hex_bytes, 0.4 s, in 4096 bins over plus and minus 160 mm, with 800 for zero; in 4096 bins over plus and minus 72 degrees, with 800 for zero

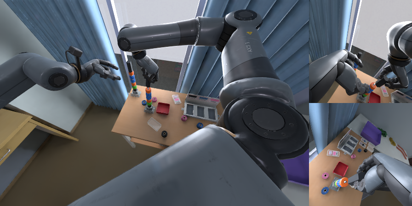R -32 398 434, -20 98 7, 91 21 -35, 22, tips 18 28 123, 25 67 125, 6 66 124, -14 42 56. L -175 311 370, 74 63 25, 39 -10 -91, 33, tips 17 -12 124, 27 -80 125, 6 -44 75, -13 -40 67. Base. Head -27 56. Camera 765, 0 83 56, 100 0 0

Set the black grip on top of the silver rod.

8367B68557BA81A7FFEDA800800800800800800800800800800800800800800800800800800A64800800800800800800800800800800800800800800800800800
